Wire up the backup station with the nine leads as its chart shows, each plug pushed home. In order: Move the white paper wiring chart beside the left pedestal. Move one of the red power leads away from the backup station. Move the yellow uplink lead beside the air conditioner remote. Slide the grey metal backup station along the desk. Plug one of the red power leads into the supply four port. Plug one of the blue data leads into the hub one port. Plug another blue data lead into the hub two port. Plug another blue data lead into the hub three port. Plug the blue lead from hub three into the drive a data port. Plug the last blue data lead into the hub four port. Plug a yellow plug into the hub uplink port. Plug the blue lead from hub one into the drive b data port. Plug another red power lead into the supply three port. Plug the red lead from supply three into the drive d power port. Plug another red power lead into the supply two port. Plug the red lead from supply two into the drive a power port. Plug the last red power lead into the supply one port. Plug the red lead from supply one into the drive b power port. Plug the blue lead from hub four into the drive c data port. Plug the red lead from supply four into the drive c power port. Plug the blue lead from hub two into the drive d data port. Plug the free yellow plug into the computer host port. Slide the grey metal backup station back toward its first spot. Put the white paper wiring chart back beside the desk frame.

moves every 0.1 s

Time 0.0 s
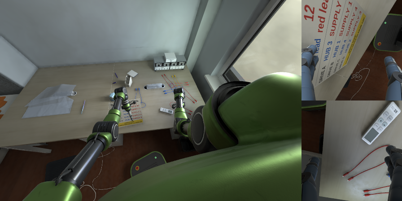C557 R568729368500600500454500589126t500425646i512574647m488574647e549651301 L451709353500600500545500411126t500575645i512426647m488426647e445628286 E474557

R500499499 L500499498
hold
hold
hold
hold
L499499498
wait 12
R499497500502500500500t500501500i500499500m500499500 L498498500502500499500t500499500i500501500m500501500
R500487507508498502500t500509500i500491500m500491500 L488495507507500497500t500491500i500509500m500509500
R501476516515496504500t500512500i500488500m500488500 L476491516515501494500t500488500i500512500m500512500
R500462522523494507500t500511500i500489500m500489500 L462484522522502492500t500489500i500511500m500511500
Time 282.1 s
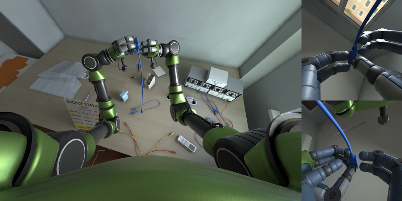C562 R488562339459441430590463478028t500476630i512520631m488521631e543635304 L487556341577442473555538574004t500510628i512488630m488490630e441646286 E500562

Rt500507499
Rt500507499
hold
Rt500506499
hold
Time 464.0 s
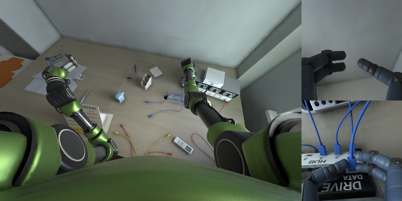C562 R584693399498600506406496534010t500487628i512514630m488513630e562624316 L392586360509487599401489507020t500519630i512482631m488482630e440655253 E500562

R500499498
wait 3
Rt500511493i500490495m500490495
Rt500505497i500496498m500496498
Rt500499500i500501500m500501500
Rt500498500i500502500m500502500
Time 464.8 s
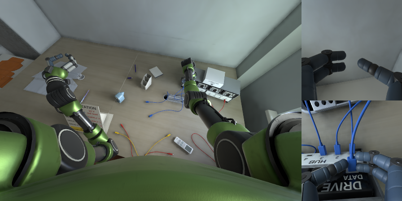C562 R584693399498600505406496534012t500485628i512515631m488515631e562624316 L392586360509487599401489507020t500519630i512482631m488482630e440655253 E500562

Rt500497500i500503500m500503500
Rt500497500
Ri500502500
Ri500502500m500502500
R500499499t500499501
R498496496t500499501
R496493491t500499501
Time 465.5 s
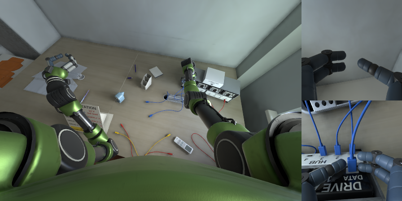C562 R584693399498600505406496534020t500482629i512518631m488518631e562625316 L392586360509487599401489507020t500519630i512482631m488482630e440655253 E500562

R494488485t500499501
R493482481
R496474478501501501500
R501469475501502501500
R513472469503504503500
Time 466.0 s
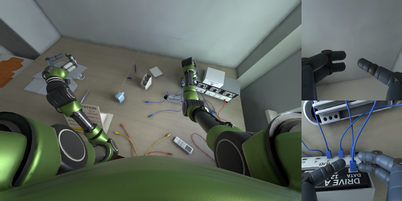C562 R582684391497600507406495535021t500481630i512518631m488518631e561633307 L392586360509487599401489507020t500519630i512482631m488482630e440655253 E500562

R525479462505506504500
R536489454506508507500
R543495448506508510500
R546500446505507514500
R546504446504505517500
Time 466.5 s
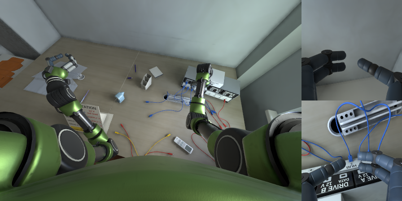C562 R595679373488598515411483543021t500481630i512518631m488518631e568644289 L392586360509487599401489508020t500519630i512482631m488482630e440655253 E500562

R548511451503502518500
R551517456501500518500
R553523461500501515500
R553526463499502510500
R550527463499504503500
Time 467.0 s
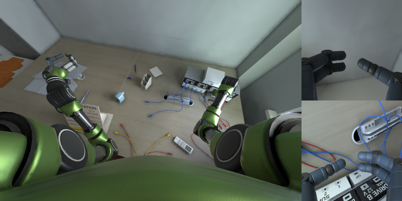C562 R620687352462591519421458546021t500481630i512518631m488518631e579646280 L392586361509487599401489508020t500519630i512482631m488482630e440655253 E500562

R545527463499506497500
R537524465498507493500
R529519468498506492500
R518512478499504493500
hold
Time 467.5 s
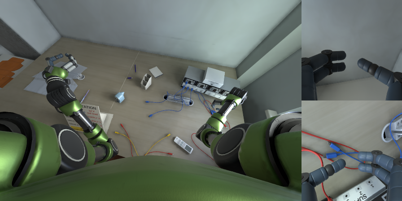C562 R636697338470593520423464553021t500481630i512518631m488518631e581648273 L392586361509487599401489507020t500519630i512482631m488482630e440655254 E500562

R502501497
hold
hold
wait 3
R499498500
hold
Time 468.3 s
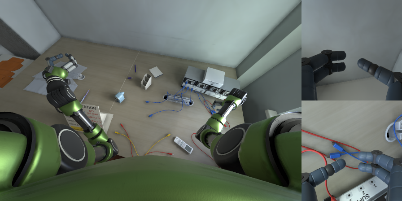C562 R637697337472594520423466553021t500481630i512518631m488518631e581649273 L392586361509487599401489507020t500519630i512482631m488482630e440655254 E500562

hold
hold
R500504498
R501510498
R502516497
R503519497
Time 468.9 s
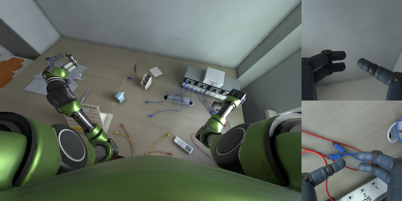C562 R637700337472594520423466553021t500481630i512518631m488518631e581649273 L392586361509487599401489507020t500519630i512482631m488482630e440655254 E500562

R503521497
R503522496
R503522496
R503521497
R503519497
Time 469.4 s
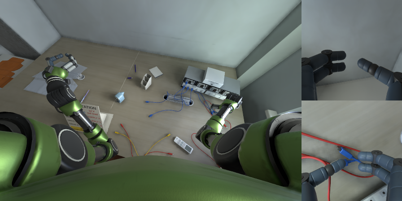C562 R639710336472594520423465553021t500481630i512518631m488518631e581649272 L392586361509487599401489507020t500519630i512482631m488482630e440655254 E500562

R502515498
R499509500
R496503503
R494500504
R494499504
